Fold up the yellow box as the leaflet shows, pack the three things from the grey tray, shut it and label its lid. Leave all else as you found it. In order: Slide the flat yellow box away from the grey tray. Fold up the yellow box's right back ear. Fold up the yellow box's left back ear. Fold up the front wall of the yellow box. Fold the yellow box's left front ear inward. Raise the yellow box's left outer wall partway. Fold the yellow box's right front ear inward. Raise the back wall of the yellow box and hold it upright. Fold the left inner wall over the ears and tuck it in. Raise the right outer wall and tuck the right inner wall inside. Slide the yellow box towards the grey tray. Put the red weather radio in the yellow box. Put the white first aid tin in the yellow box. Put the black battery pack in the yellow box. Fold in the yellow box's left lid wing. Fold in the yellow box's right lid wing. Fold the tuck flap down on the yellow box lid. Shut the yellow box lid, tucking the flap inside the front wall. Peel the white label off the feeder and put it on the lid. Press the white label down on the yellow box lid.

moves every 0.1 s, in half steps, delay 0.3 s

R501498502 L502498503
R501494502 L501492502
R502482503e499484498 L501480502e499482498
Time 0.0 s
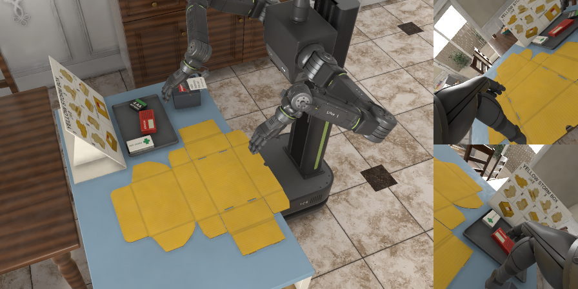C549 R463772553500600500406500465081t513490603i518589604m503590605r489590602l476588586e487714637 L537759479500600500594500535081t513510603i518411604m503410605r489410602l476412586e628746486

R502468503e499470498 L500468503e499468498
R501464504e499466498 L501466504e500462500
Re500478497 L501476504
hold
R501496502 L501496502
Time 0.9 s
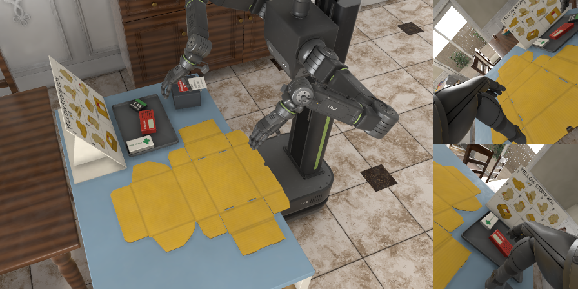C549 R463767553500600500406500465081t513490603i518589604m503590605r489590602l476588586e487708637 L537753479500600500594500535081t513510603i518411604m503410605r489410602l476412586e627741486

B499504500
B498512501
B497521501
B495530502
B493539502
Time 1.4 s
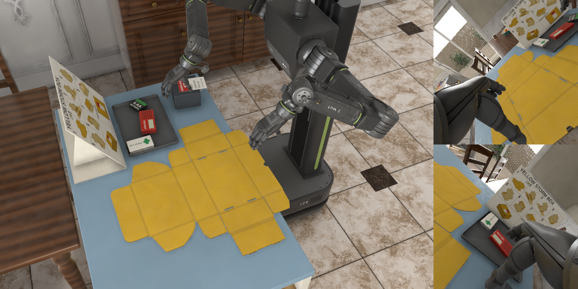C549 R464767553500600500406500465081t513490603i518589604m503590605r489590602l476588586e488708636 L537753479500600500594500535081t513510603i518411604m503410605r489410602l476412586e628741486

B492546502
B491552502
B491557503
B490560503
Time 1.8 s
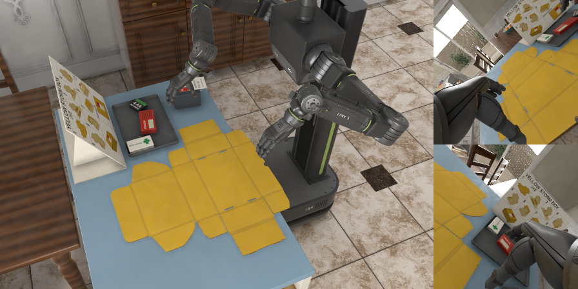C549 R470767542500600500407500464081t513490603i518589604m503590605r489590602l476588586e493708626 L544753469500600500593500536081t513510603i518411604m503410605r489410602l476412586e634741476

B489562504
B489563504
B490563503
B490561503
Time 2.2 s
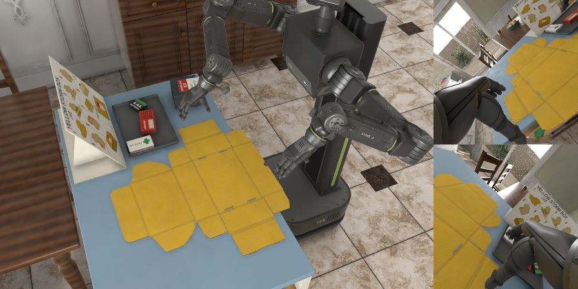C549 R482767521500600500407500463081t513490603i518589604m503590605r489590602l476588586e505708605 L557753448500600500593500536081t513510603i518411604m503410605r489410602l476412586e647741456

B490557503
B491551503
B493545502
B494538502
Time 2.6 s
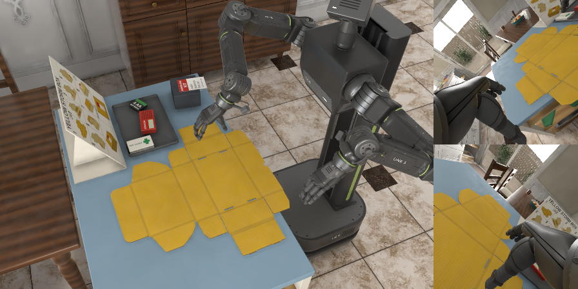C549 R496767497500600500407500463081t513490603i518589604m503590605r489590602l476588586e518708581 L572753425500600500593500537081t513510603i518411604m503410605r489410602l476412586e662741434

B495530502
B496521501
B498511500
hold
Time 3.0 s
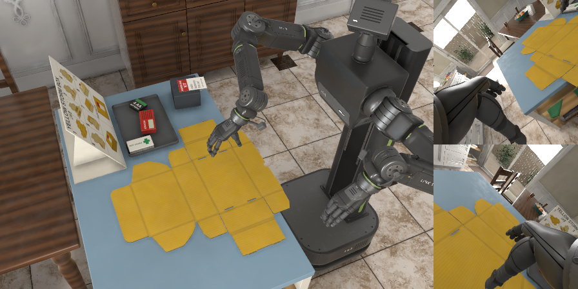C549 R507767480500600500408500462081t513490603i518589604m503590605r489590602l476588586e528708564 L583753408500600500593500538081t513510603i518411604m503410605r489410602l476412586e673741417

hold
hold
hold
hold
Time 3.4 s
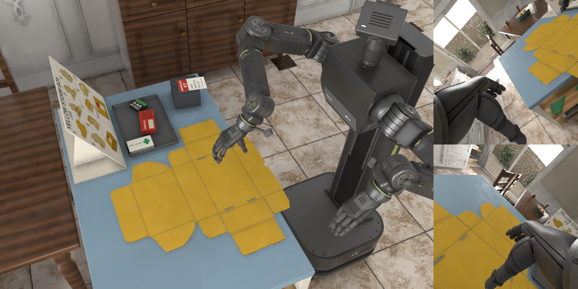C549 R510767474500600500408500462081t513490603i518589604m503590605r489590602l476588586e531708559 L587753403500600500592500538081t513510603i518411604m503410605r489410602l476412586e676741412

hold
L500498503
L498500501501498502500
L498504497502496503500
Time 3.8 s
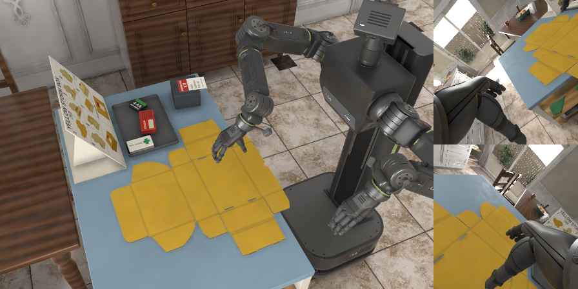C549 R510767475500600500408500462081t513490603i518589604m503590605r489590602l476588586e531708559 L586753403500600500592500538081t513510603i518411604m503410605r489410602l476412586e676741413

L497508492505494506500e498516501
L495512491508492507500e498518501
L490516490509490508500e494526499
L486520488510488510500e498526501
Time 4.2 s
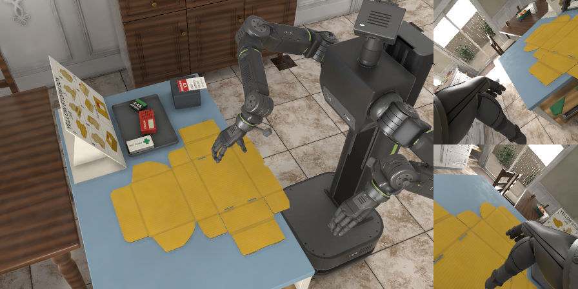C549 R510767475500600500408500462081t513490603i518589604m503590605r489590602l476588586e531708559 L586754403499600501592500539081t513510603i518411604m503410605r489410602l476412586e676741413

L483524488513488513500e490532500
L477526487515488513500e490534500
L473530491517488515500e484538499
L462532494517488515500e478538497
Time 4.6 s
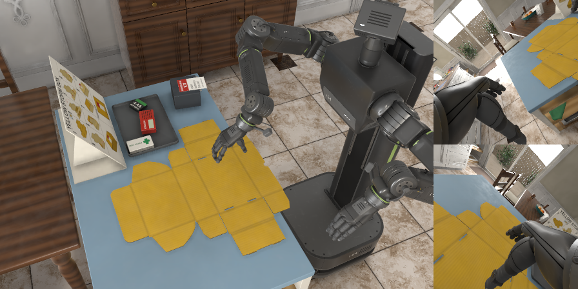C549 R510767475500600500408500462081t513490603i518589604m503590605r489590602l476588586e531708559 L584757401495600506590502544081t513510603i518411604m503410605r489410602l476412586e676745413

L454536500518488517500e473544498
L444536506518490517500e464546495
L434536513518494517500e455546494
L426536522518496517500e447544493
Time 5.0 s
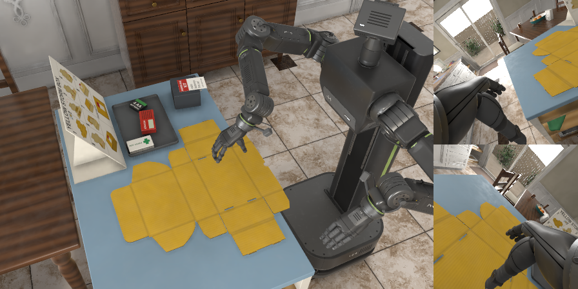C549 R510767475500600500408500462081t513490603i518589604m503590605r489590602l476588586e531708559 L579762398486598515586505551081t513510603i518411604m503410605r489410602l476412586e674751413

L415532530518500517500e441540492
L406526542515502516500e433536491
L400520550512504516500
L394512559509506515500e416520489
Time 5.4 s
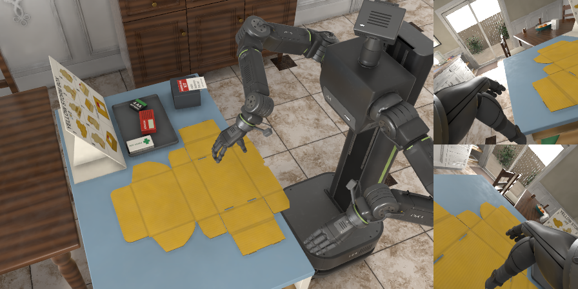C549 R510767475500600500408500462081t513490603i518589604m503590605r489590602l476588586e531708559 L568768400477594524583506555081t513510603i518411604m503410605r489410602l476412586e667758412

L390504567507510515500e413508489
L391498574503512513500e409498490
L395492576499514511500e409484490
L402488579493514511500e410470491
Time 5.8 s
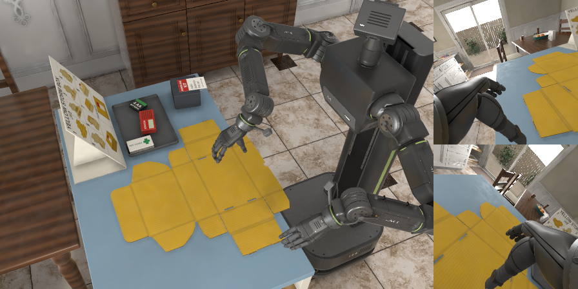C549 R510767475500600500408500462081t513490603i518589604m503590605r489590602l476588586e531708559 L551772407470590532584509554081t513510603i518411604m503410605r489410602l476412586e654763410

L408486577487514510500e413458492
L417484572483514508500e420450494
L425482563479514506500e424442496
L435480553476514506500e435434497
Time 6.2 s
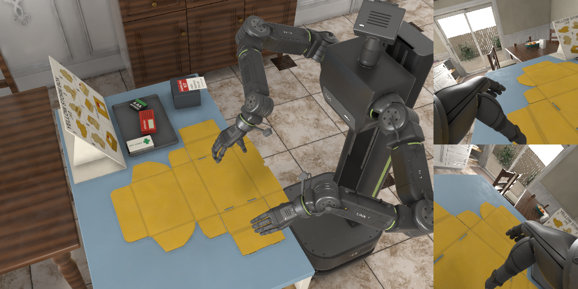C549 R510767475500600500408500462081t513490603i518589604m503590605r489590602l476588586e531708559 L532772419467588535587514547081t513510603i518411604m503410605r489410602l476412586e639761408

L445480540474510505500e440430501
L454480528471508505500e451426502
L461478515471506505500e458426505
Re499504498 L468476504471504505500e466424506
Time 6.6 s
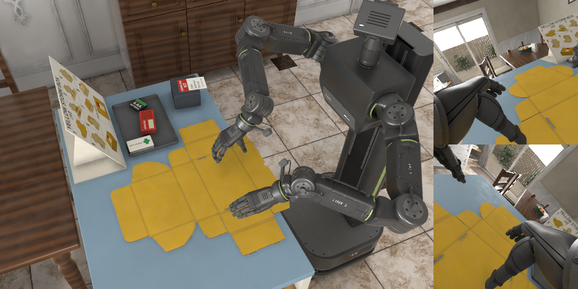C549 R510767475500600500408500462081t513490603i518589604m503590605r489590602l476588586e531708559 L519770430467590528590521538081t513510603i518411604m503410605r489410602l476412586e626752407

L477476493472502504500e473428508
L482476486472500504500e479434509
L487476480474500502500e485438509
L490476477477498503500e487446510
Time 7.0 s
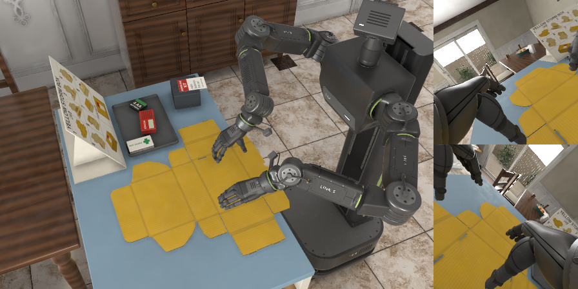C549 R510767475500600500408500462081t513490603i518589604m503590605r489590602l476588586e531708559 L511767433466593514591529530081t513510603i518411604m503410605r489410602l476412586e618739407

L494478476481498502500e492454509
L497480480484498502500e498462507
L499484483487498500500e499470506
L500488487490498500500e496478505
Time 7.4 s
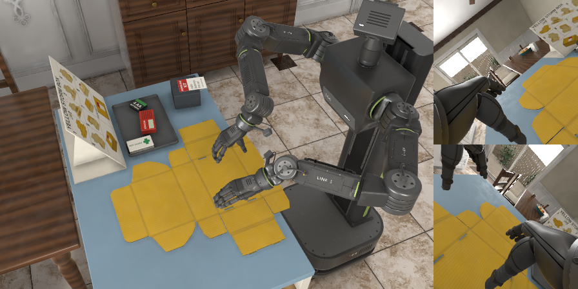C549 R510767475500600500408500462081t513490603i518589604m503590605r489590602l476588586e531708559 L508763429464593500590535525081t513510603i518411604m503410605r489410602l476412586e616728408

hold
hold
hold
hold
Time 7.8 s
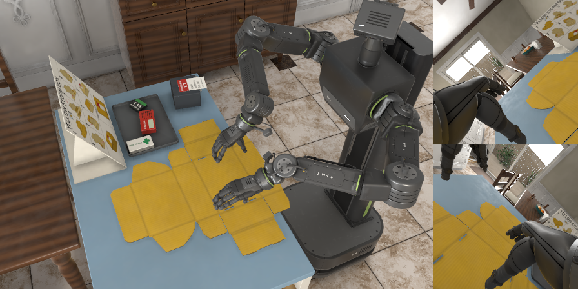C549 R510767475500600500408500462081t513490603i518589604m503590605r489590602l476588586e531708559 L507760425464593492590537523081t513510603i518411604m503410605r489410602l476412586e616722409

hold
L501496504
L502496506
hold
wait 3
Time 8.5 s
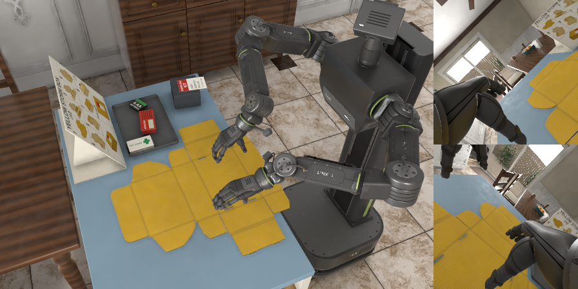C549 R510767475500600500408500462081t513490603i518589604m503590605r489590602l476588586e531708559 L507760424464593491590537523081t513510603i518411604m503410605r489410602l476412586e616722409

R506500501495504494500
R514504499487510483500e498502507
R526508495473522465500e494506515
R537508489460534448500e493504523
R548500483447548428500e490508533
R553486477437564409500e489508541
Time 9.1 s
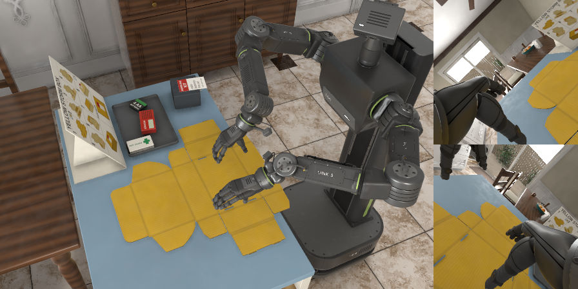C549 R511767474503600498407502464081t513490603i518589604m503590605r489590602l476588586e531709559 L507760425464593491590537523081t513510603i518411604m503410605r489410602l476412586e616722409

R551464471430580390500e488512547
R540440467425596371500e487514555
R516414468423612352500e488518563
R480390477423624335500e489520567
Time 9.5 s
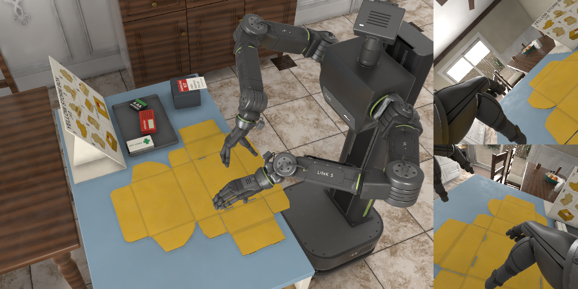C549 R519768470535588467406531483081t513490603i518589604m503590605r489590602l476588586e530709565 L507760425464593491590537523081t513510603i518411604m503410605r489410602l476412586e616722409

R438378495423632319500e491522573
R396378520424636306500e493526576
R361396549423636296500e497526578
R336424582421634290500
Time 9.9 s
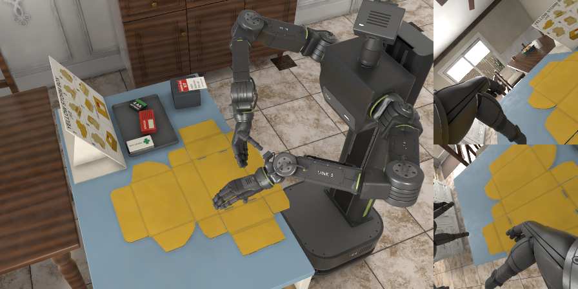C549 R524753462543523413456590502081t513490603i518589604m503590605r489590602l476588586e528711574 L507760425464593491590537523081t513510603i518411604m503410605r489410602l476412586e616722409

R326460612418630290500
R333498637415624295500
R352534652414620306500
R380560659415616321500e511528567
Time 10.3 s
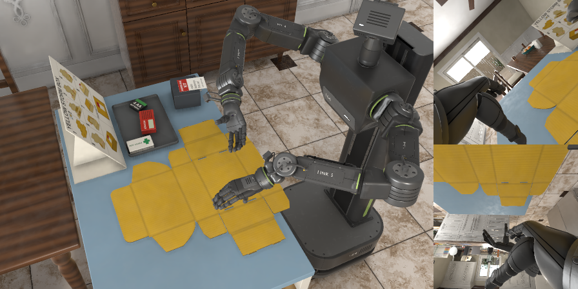C549 R501733467457478412552573456081t513490603i518589604m503590605r489590602l476588586e527713587 L507760425464593491590537523081t513510603i518411604m503410605r489410602l476412586e616722409

R412576654420610337500e514522560
R443582642427602357500e514518550
R470582624437594377500e513516543
R488574605449582398500e513512536
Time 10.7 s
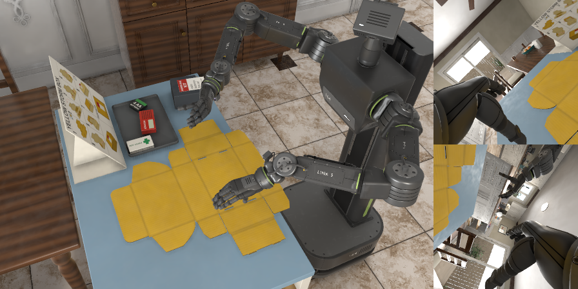C549 R472738492413534465528475407081t513490603i518589604m503590605r489590602l476588586e529718599 L507760425464593491590537523081t513510603i518411604m503410605r489410602l476412586e616722409

R502562584460568419500e511506527
R508546562470552442500
R508528539482534463500
hold
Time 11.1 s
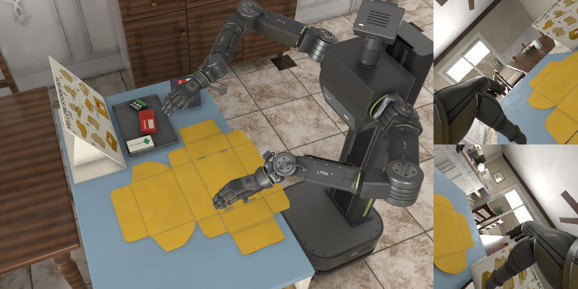C549 R465755517452586482441453435081t513490603i518589604m503590605r489590602l476588586e532721609 L507760425464593491590537523081t513510603i518411604m503410605r489410602l476412586e616722409

hold
hold
R503498500
hold
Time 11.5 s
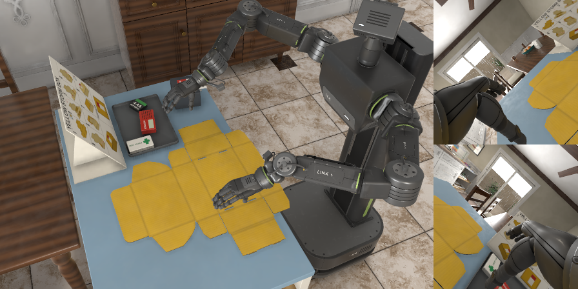C549 R467760523467592481421462453081t513490603i518589604m503590605r489590602l476588586e532722611 L507760425464593491590537523081t513510603i518411604m503410605r489410602l476412586e616722409

R503498500500500500500
R494514499 L496512498
R479544493 L480542490
R466574489 L465574484
R458592485 L457594480
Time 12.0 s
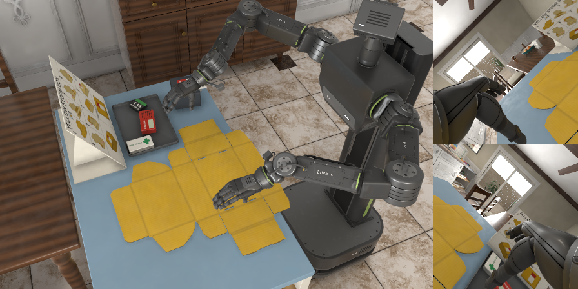C549 R467760523467593481420462453081t513490603i518589604m503590605r489590602l476588586e532722611 L507760425464593491590537523081t513510603i518411604m503410605r489410602l476412586e616722409

R458598485 L457600480e455544514
R464600483500500500500 L461598482
R468600482e479548450 L464598483
R473602481 L467602483
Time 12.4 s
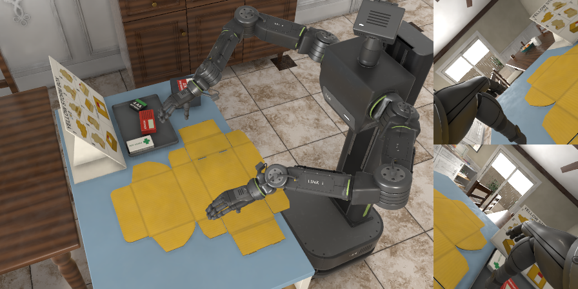C549 R461772521468593481420463453081t513490603i518589604m503590605r489590602l476588586e530727607 L501772422464593491590537523081t513510603i518411604m503410605r489410602l476412586e611726410

R479586483 L472588486
R489556489 L484556492
hold
hold
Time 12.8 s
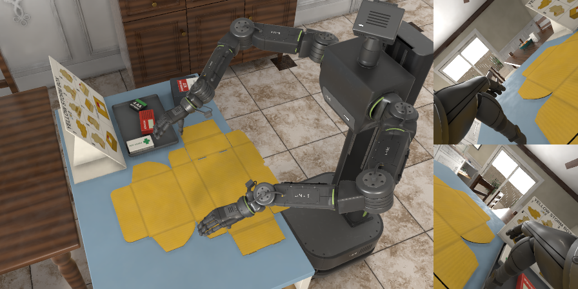C549 R455790518468593481420463453081t513490603i518589604m503590605r489590602l476588586e527735600 L495789419464593491590537523081t513510603i518411604m503410605r489410602l476412586e604735413

hold
L503500500
R503502500 L500504500
R504520499 L503522498
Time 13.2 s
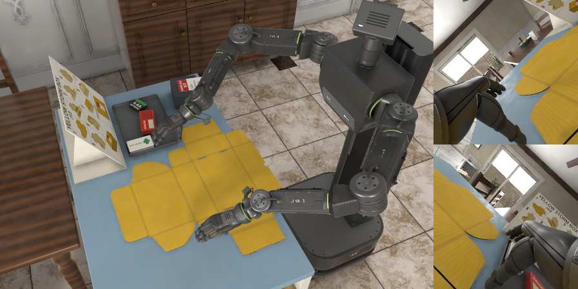C549 R454794517468593481420463453081t513490603i518589604m503590605r489590602l476588586e526739597 L493794418464593491590537523081t513510603i518411604m503410605r489410602l476412586e601740414

R506538498 L506540498e492522506
R504544499 L508546497
R503536500 L504536499
R503526500 L503526500
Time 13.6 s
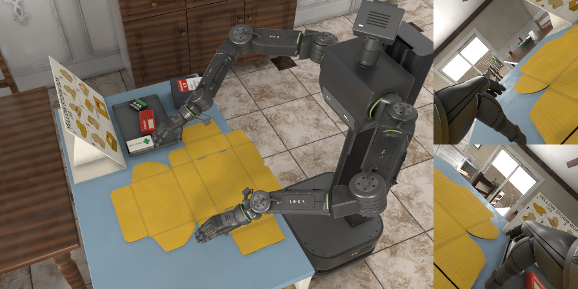C549 R454796516468593481420463453081t513490603i518589604m503590605r489590602l476588586e526740597 L493796418464593491590537523081t513510603i518411604m503410605r489410602l476412586e601740415

R503518500 L502518503
R501520502 L501516502
L500516500
Rt502497499 Lt502503499
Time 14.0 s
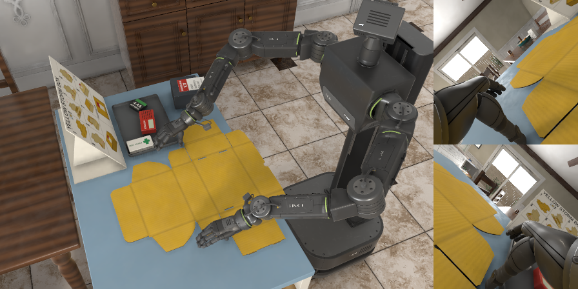C549 R454801516468593481420463453081t512490603i518589604m503590605r489590602l476588586e526744596 L494802418464593491590537523081t512510603i518411604m503410605r489410602l476412586e601744415

R497518500 Lt502504499
Rt502496499
Lt502505499
R500516500t503495499 L500514503t503505498
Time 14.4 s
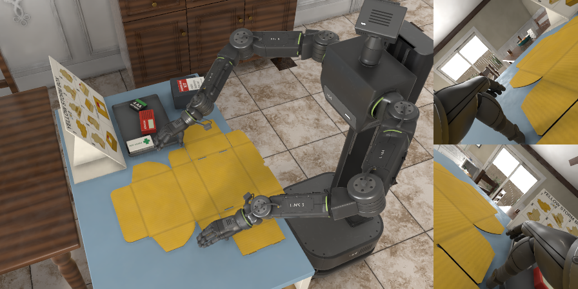C549 R455801516469593481419464453081t512492604i518589604m503590605r489590602l476588586e525744594 L494802418465593491590536523081t511508604i518411604m503410605r489410602l476412586e600744416

R507510499 L503508510t503506498
R513508500t503494498 L507504519
R518506501 L512504529t505508498
R522506503t506492498 L518504529
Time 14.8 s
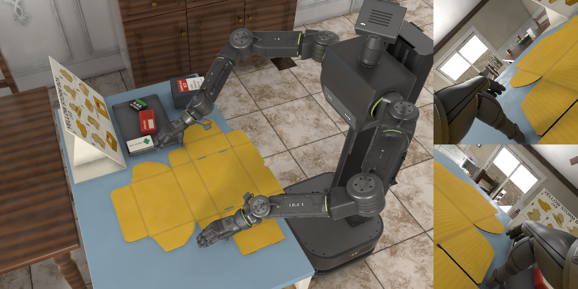C549 R455802516470593482419465453081t511492604i518589604m503590605r489590602l476588586e525743594 L494802418465593491590536523081t511508604i518411604m503410605r489410602l476412586e600743416

R523506507t506490497 L521504527t507507498
R520508510t506491497 L519504521t507506498
Rt505491497
Lt507505499
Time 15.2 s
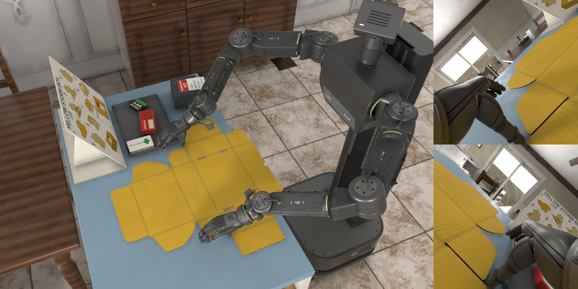C549 R457801516469593482420464453081t511492604i518589604m503590605r489590602l476588586e526744597 L496802422465593491590536523081t510511603i518411604m503410605r489410602l476412586e601744415

R504508502t504492497 L502504503
L502504503500498503500t507502499
Lt507502500
Rt504492497
